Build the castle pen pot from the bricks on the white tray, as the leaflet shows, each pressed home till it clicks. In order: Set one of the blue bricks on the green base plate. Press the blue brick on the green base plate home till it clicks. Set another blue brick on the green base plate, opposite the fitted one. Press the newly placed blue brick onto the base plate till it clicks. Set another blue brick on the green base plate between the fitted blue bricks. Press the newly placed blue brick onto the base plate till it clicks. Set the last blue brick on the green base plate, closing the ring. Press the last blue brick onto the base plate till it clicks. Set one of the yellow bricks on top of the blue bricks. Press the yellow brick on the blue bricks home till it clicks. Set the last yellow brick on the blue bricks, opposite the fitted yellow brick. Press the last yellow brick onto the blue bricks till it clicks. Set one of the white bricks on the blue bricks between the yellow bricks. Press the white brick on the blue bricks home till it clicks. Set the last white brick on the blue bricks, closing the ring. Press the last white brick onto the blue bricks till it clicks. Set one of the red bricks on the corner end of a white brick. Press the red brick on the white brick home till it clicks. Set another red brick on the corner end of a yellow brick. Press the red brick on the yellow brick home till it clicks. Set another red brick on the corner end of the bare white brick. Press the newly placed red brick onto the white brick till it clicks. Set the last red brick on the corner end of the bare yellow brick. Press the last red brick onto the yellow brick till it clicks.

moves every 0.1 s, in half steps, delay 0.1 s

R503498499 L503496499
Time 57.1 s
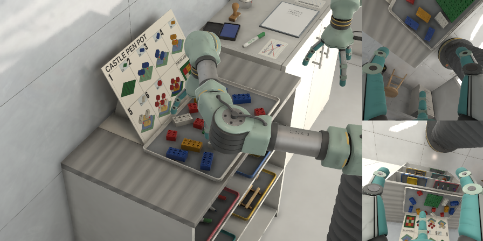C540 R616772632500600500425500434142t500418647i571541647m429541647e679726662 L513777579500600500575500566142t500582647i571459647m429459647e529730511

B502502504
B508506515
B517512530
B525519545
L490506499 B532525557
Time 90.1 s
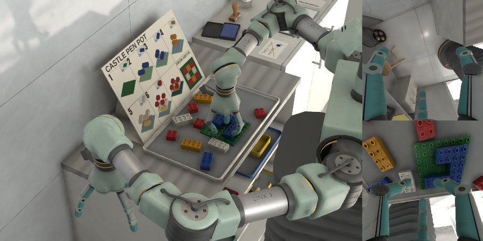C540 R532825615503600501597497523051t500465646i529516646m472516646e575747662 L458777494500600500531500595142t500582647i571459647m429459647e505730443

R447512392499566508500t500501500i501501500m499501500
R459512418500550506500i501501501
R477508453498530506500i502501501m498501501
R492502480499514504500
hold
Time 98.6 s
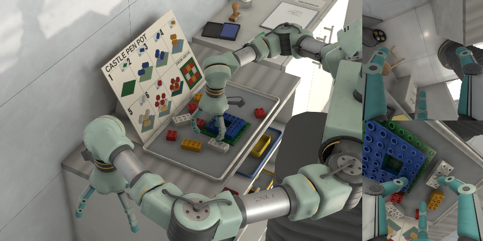C540 R524829623495600493448492415071t500457646i538522647m462522647e587768664 L458777494500600500531500595142t500582647i571459647m429459647e505730444

R501480492t500496503
R499470491t500503501i496498500m504498500
R488470486499494502500t500512499
R470478476505488497500t500508498i495497500m504497500
R444492459513478494500t500507499i495497500m504497500
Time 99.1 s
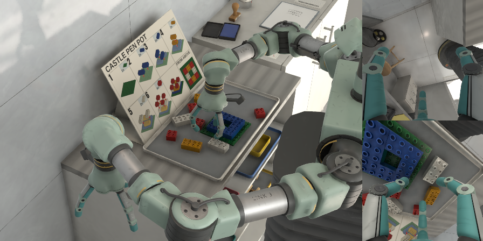C540 R521825620495600492451490413062t500463647i534520647m466520647e584766663 L458777495500600500531500595142t500582647i571459647m429459647e505730443

R424500450518472491500i495497500m504497500
R426510451517472493500t500502500i498499500m501499500
R441514460514478494500t500505499i494497499m506497499
R468512477509486499500t500501500i499500500m502499500
Rt500499500
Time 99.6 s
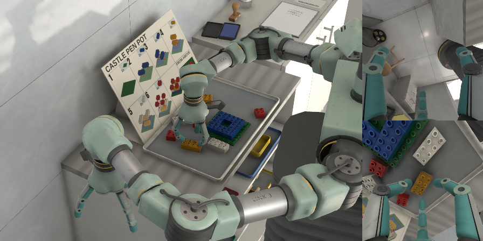C540 R507827611501600502467502406049t500468646i528516646m471516646e565764651 L457778494500600500531500595142t500582647i571459647m429459647e505730443

Rt500498500
R504498501500500500500
hold
hold
hold
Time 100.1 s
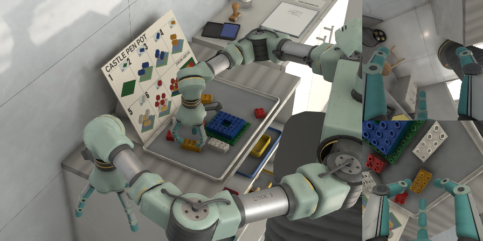C540 R507828611501600503468503405052t500466646i529517647m471517647e564764651 L458777494500600500531500595142t500582647i571459647m429459647e505730443

R503496499
hold
R503494497
R503496499
hold
hold
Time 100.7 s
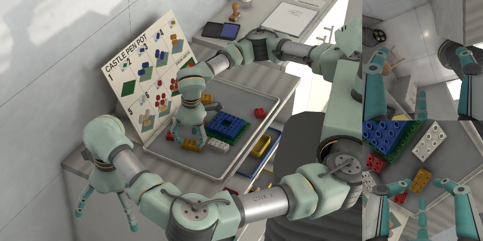C540 R507827611501600503468503405052t500466646i529517647m471517647e564764651 L458777494500600500531500595142t500582647i571459647m429459647e505730443

R502516501
R502534501
R504542499500502500500
R504536501t500504500i496497500m504498500
R502520501t500505500
Rt500505500i495497500m504498500
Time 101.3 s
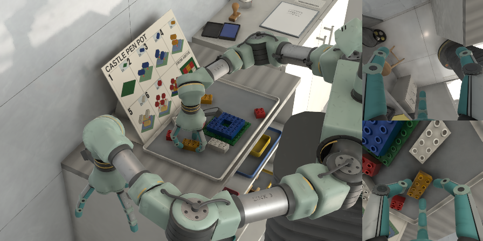C540 R507834611501600503467503406048t500468646i527516647m472516647e564768650 L458777494500600500531500595142t500582647i571459647m429459647e505730443

Rt500499500i495497500m504498500
Rt500499500i500499500m504497500
Rm504497500
Rm504497500
Rm505497500
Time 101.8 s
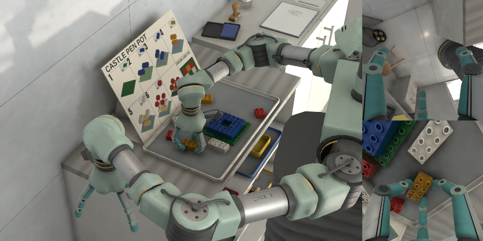C540 R507835611501600503467503406042t500468647i525514647m477513647e564768649 L458777494500600500531500595142t500582647i571459647m429459647e505730443

Rm505497500
Rt500502499i498499499m502498499
Rt500507498i492496497m506495497
Rt500512497i487493495m511492494
R502496501t500514495i486491494m514490492
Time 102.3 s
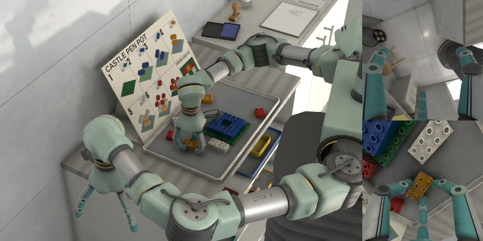C540 R507835611501600503467503406037t500469647i521513645m481512647e564768649 L458777494500600500531500595142t500582647i571459647m429459647e505730443

R502484501i491492496m511490494
R506470502500496500500t500516495i497492498m505490496
R518454510500484500500t500514495i500492499m501490498
R536448520500468500500t500514496i495493497m505491497
R560452534502446501500
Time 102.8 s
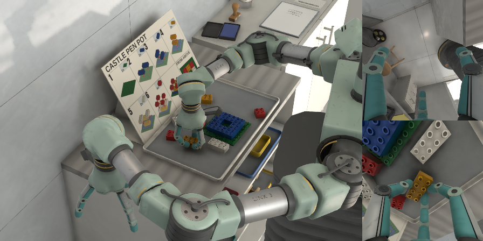C540 R509829612501600503474503403027t500469647i513511643m490511643e566764652 L458777494500600500531500595142t500582647i571459647m429459647e505730443

R583462544502428501500
R595476552502416501500
R597486552503412499500i498494498
R596494554503410499500
R597498552503410499500
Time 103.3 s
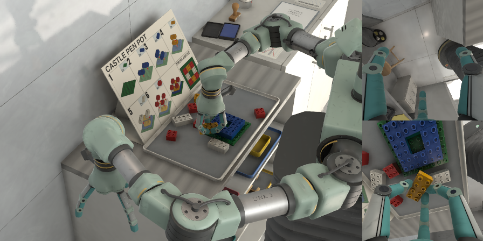C540 R526824622498600504527505404024t500468647i511511643m492511643e583756665 L458777494500600500531500595142t500582647i571459647m429459647e505730443

R597500552502410501500
R593502551502414501500t500515495i499493499m502491497e599470538
R581506543502426501500
R563506533500442500500
R538504519500466500500m501490497
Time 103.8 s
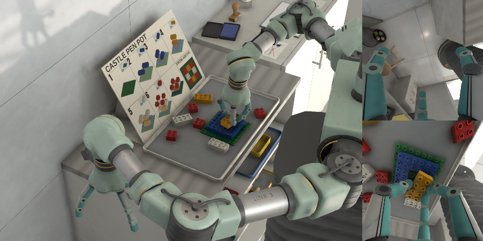C540 R546825633495600504581506441024t500468647i511511643m492511643e603750673 L458777494500600500531500595142t500582647i571459647m429459647e505730443

hold
R504498501500496500500i500492498
hold
hold
R503502497502504501500
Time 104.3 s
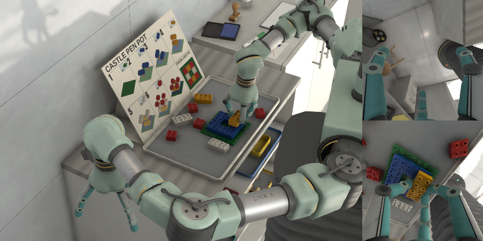C540 R548825634495600503585506447024t500468647i511511643m492511643e606750674 L458777495500600500531500595142t500582647i571459647m429459647e505730444

R503506497503506503500m500489497
R501510496
R501508498
R501508498
R503506499
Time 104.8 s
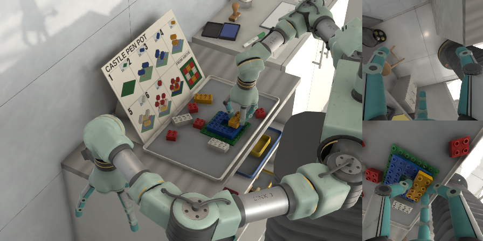C540 R548827634494600505583508445024t500468647i511510643m492511643e606751673 L458777494500600500531500595142t500582647i571459647m429459647e505730443

R503508499
R503506499
hold
Ri501492499m499489498
hold
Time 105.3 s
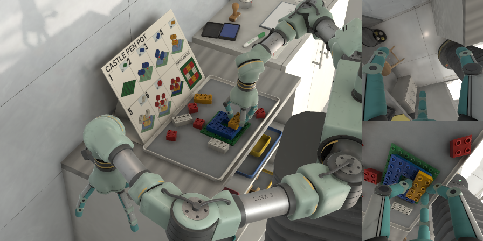C540 R548828634493600505583508445024t500468647i511511643m492511642e606752673 L458777494500600500531500595142t500582647i571459647m429459647e505730443

R502504501
hold
Rt500512496i501494499m501496499
R502500501t500504499i500498500m500497500
R502494501t500499500i501500500m499500500
R502484501497500495500t500498500i502501500m498501500
R502476501494500492500t500497500i504501500m497501500
R506468496490500486500t500496499i504502500m496502500
R511464491487500483500t500489500i517508503m480508503
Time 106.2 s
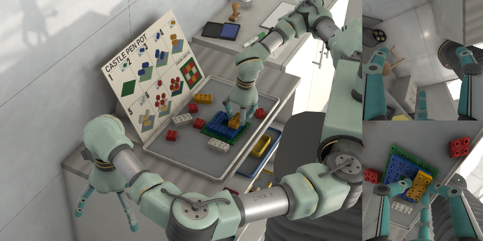C540 R548825634498600502583503445031t500464647i514512643m489512643e605750673 L458777495500600500531500595142t500582647i571459647m429459647e505730443

R530470480486500479500t500488499i521510503m475510503
R543480472486500479500t500493500i519508503m478508503
R537496476490500484500t500500499
R521508486t500502500i506502501m494501501
R508520496
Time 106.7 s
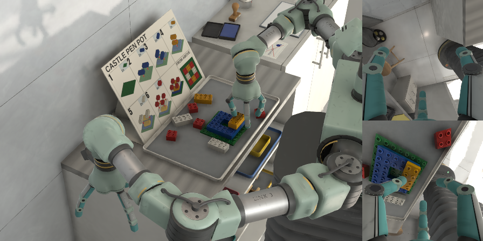C540 R555822630510599494583488445070t500455646i536522647m464522646e605749674 L458777494500600500531500595142t500582647i571459647m429459647e505730443

R503528499
R502530501
R505534497
R507530498
Rt500495503
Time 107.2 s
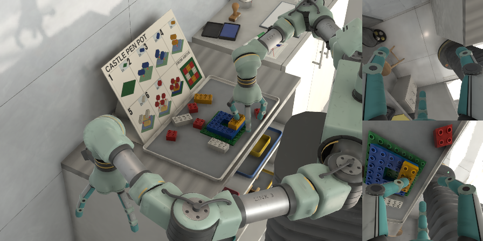C540 R554825630507600495583491444068t500460644i538522647m463521647e605751673 L458777494500600500531500595142t500582647i571459647m429459647e505730444

Rt500493504
R508524496t500492504
Rt500491504
R509522497t500490504
R512508495t500489503
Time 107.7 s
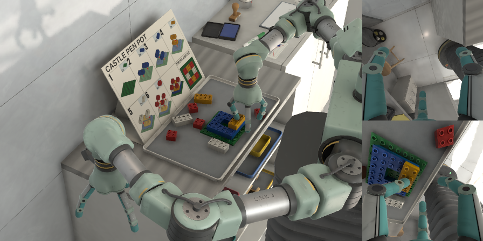C540 R554825630506600496583493444068t500461646i538522647m463521647e606751673 L458777494500600500531500595142t500582647i571459647m429459647e505730444

R513492494t500488503
R513480494t500489502
R506470500496502494500t500501501i496497500m504498500
R491470514499512497500t500511499
R474478534500526500500t500511499i495497500m505497500
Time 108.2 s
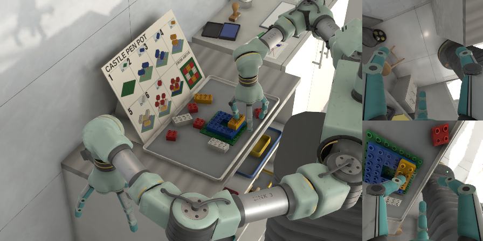C540 R555821630509599494582489443067t500457648i535521647m465520647e606749674 L458777495500600500531500595142t500582647i571459647m429459647e505730444

R451488560503546503500t500508499i495497500m505497500
R432496581504560506500t500503499i498499500m501499500e490494499
R421502594506570506500t500507498i494496498m506497498
R416506597509572505500t500502500i498499500m502499500
R418510598511574506500t500503499i495497499m504498499
